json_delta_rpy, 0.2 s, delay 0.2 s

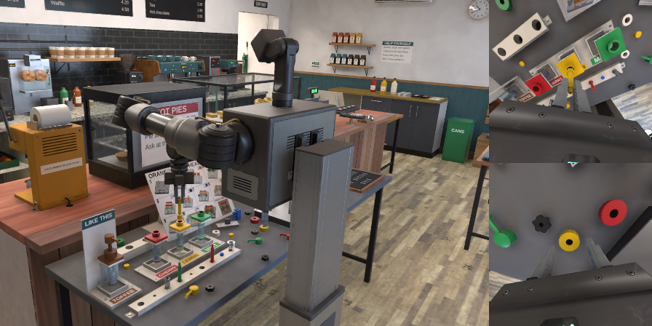R 383 -382 46, 0 0 -100, 70 -71 0, 58. L 476 50 247, 1 0 -100, -63 -78 0, 11. Base. Camera -676 1013 856, 62 -73 -29, -75 -66 3

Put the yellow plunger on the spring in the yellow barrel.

{"left": {"position": {"x": -0.2, "y": -0.3, "z": -11.9}, "grip": 0.08}}
